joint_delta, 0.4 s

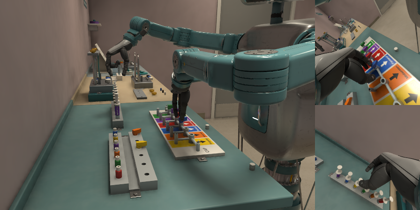R joints 108 45 -86 87 81 -63 45, 632 -195 194, -2 24 -97, 100 10 0, 21, tips 15 22 124, 15 72 125, 6 44 74. L joints 93 36 -87 117 88 -54 -6, 412 21 76, 0 -1 -100, -9 100 -1, 29, tips 15 -25 125, 24 -70 127, 7 -68 125. Torso joints 249. Base. Camera 573 833 335, -10 -96 -26, -99 10 0

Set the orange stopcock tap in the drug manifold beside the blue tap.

R499500500500500501500501t500500500i500500500m500500500 L516497516423518486503499t500500500i500502499m500500500 B500500500
